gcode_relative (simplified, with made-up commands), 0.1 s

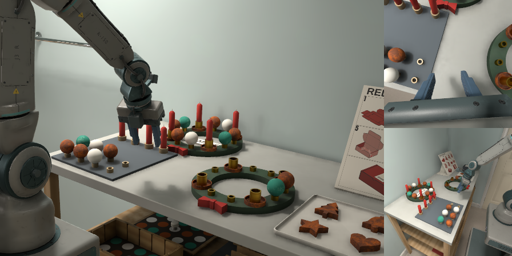R 442 -24 112, 38 11 -92, 32 -95 2, 52. Base. Camera -449 -787 491, 79 55 -28, 58 -82 3

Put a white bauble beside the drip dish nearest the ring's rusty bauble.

G91 G1 X-4.7 Y22.8 Z-1.8 A-0.1 B0.2 C3.3 S51.6
